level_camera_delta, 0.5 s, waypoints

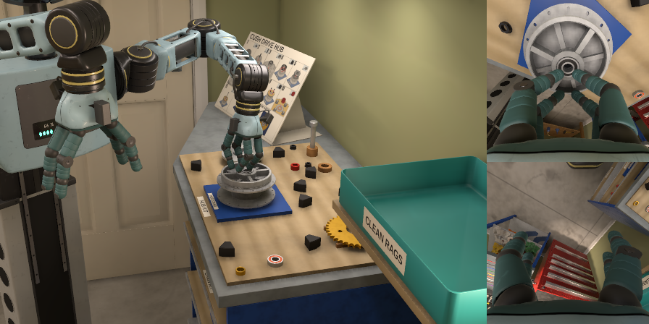R -227 413 876, 0 100 0, 72 0 70, 112, tips 19 -66 131, 19 66 131, -19 66 131, -19 -66 131. L -6 664 1452, -12 99 -11, 69 0 -73, 11, tips 19 14 131, 19 -13 131, -19 -13 131, -19 13 131. Base. Camera 785, 0 41 91, 100 0 0

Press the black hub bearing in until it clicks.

R500500500500500500500 L500509499500500500499t500500500i500500501m500500501r500500501 B500500500
